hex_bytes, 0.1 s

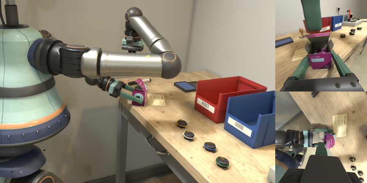R -5 349 1086, 1 100 1, 97 0 -23, 0. L 44 453 1076, 94 27 -20, -21 1 -98, 66. Camera 480, 2 37 93, 100 -6 0

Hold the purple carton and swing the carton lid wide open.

800800855800800800FFF80080080080080080031D
